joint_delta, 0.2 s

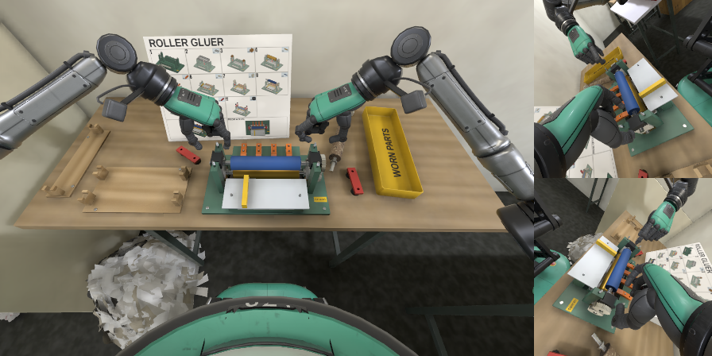R joints 50 42 -36 104 88 -88 -44, 451 -121 950, -2 0 -100, 1 100 0, 24, tips 17 20 106, 16 74 107, 6 44 71, -10 41 61, -21 39 56. L joints 60 54 -53 106 99 -75 -46, 447 130 946, 1 -2 -100, -1 100 -2, 32, tips 14 -14 124, 15 -79 125, 6 -44 71, -10 -40 62, -22 -40 56. Torso joints 259. Base. Head 0 50. Camera 122 0 1299, 55 0 -83, 0 -100 0

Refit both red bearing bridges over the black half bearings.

R508498502499505492506499t500500501i500501500m500500503r500498502l500499503 L504500503502503494504501t500501500i500500500m500500503r500500501l500499501 B500500500
